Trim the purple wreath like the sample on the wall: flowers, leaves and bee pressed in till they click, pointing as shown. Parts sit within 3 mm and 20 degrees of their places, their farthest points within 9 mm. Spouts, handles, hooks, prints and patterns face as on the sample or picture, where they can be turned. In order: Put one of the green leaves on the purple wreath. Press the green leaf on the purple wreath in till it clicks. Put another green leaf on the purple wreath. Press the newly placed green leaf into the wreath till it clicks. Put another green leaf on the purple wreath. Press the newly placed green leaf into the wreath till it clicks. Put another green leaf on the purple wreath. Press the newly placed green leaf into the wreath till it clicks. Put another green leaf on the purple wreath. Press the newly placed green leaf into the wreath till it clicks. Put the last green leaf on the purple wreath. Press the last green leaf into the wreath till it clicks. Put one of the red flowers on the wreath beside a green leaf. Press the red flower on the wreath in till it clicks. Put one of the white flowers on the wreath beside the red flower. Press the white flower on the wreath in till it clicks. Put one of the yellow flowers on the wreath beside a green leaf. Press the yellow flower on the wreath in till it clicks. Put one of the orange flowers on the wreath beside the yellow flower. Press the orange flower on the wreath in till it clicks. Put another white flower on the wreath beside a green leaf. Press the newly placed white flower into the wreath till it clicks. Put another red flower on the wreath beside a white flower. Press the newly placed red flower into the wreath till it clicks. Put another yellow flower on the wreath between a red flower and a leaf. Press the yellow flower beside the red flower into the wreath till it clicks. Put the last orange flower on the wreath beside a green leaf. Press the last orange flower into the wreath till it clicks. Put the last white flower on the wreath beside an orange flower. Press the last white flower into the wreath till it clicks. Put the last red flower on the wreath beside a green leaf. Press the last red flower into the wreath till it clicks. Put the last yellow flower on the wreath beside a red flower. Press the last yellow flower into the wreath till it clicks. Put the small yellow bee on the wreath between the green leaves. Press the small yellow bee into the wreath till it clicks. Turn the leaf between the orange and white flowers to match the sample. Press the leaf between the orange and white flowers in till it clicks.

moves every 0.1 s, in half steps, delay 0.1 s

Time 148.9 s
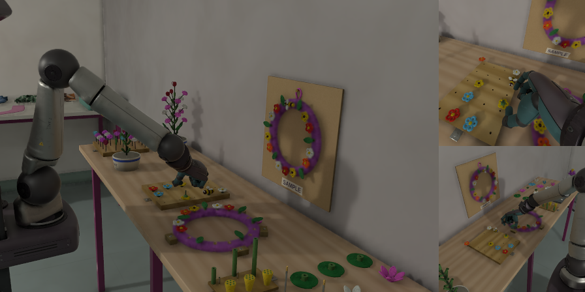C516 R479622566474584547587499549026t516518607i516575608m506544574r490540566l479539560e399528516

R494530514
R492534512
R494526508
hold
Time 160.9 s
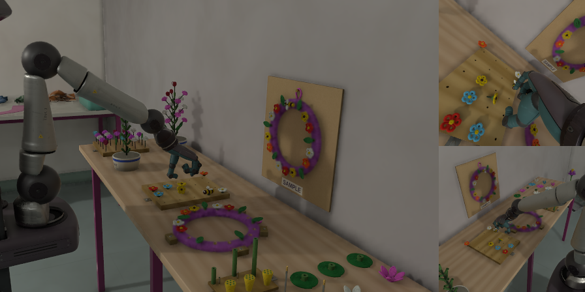C516 R475622577500600500589500546027t516518606i516576607m506544574r490540566l479539560e383524530

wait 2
Rt501499503i500502504m500500502
Rt503493511i501510513m499502518
Rt501483516i503521516m499518538
Rt497475513i507525511m500551546
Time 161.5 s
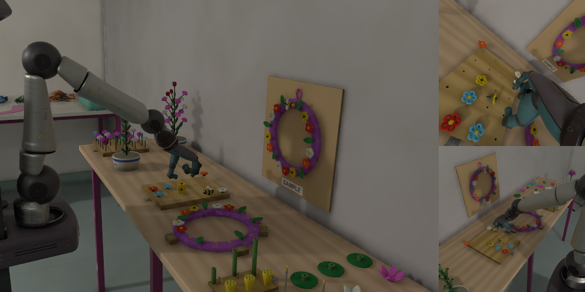C516 R475622577500600500589500546031t517516610i516580613m506543579r490540566l479539560e383524530

Rt499479507i505514505m501555533
Rt501487501i504504501m501539513
Rt500496500i502502500m501521501
Rt498498499
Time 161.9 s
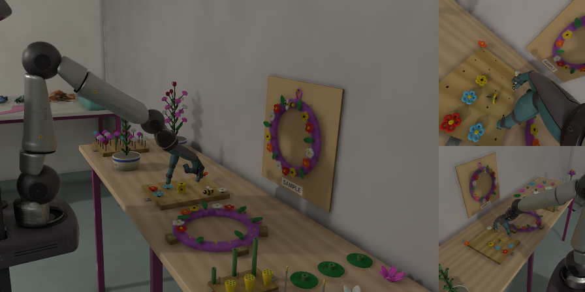C516 R475622577500600500589500546095t517490624i522603625m506597626r490540566l479539560e383524530

hold
hold
R500500496512496506500t500512501i500492501m500492499
R500500492526490513500t500517501i500488501m500489499
